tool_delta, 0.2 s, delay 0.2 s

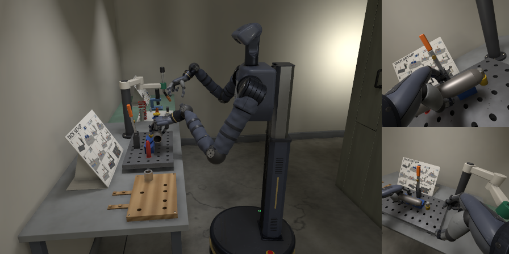R -103 410 1741, -9 87 -48, -99 -14 -8, 62, tips 15 8 124, 24 85 125, 6 85 125, -10 40 66, -21 39 60. L -206 559 1466, -39 90 20, 92 38 6, 36, tips 17 -20 124, 25 -71 125, 7 -70 124, -10 -43 56, -22 -42 51. Base. Camera 1495, -1 34 94, 100 3 0

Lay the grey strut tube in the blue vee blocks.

R501500500500500500501t500499500i500500500m500500500r500500501l500500499 L501459519500501500485t506455481i497522493m499518493r500500500l501501501 B500500500
